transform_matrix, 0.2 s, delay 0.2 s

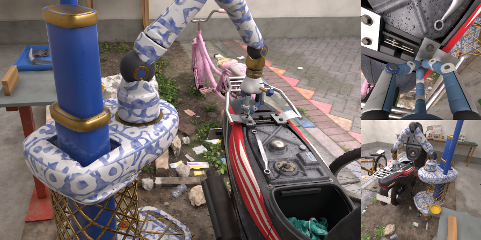R 457 -198 63, 0 0 -100, -70 72 0, 8, tips 0 -11 144, 10 5 145, -12 5 145. Base. Camera -671 -775 705, 68 55 -49, 64 -76 3
matrix: -0.717 -0.697 -0.003 0.457 -0.697 0.717 0.003 -0.198 0.000 0.004 -1.000 0.063; gripper: 0.008; thumb: 0.000 -0.011 0.144; index: 0.010 0.005 0.145; middle: -0.012 0.005 0.145
base: 0.000 0.000 0.000

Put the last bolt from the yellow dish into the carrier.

matrix: -0.717 -0.697 -0.004 0.456 -0.697 0.717 0.002 -0.199 0.001 0.004 -1.000 0.060; gripper: 0.000; thumb: 0.000 -0.004 0.141; index: 0.002 0.000 0.140; middle: -0.003 -0.001 0.140
